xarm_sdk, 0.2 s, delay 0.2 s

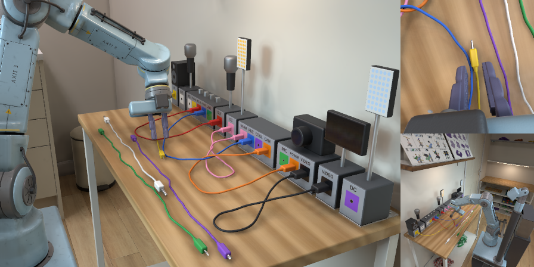R 442 12 855, -9 -49 -86, -99 17 0, 19. Base. Camera 90 -912 1211, 42 84 -34, 90 -44 -1
arm.set_servo_cartesian([441.9, 11.9, 854.9, 179.8, -30.2, -99.7])
arm.set_gripper_position(221)
base.move(0.0, 0.0, 0.0)

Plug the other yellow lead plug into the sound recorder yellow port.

arm.set_servo_cartesian([439.4, 6.1, 852.2, 179.8, -30.2, -101.5])
arm.set_gripper_position(228)
base.move(0.0, 0.1, 0.0)
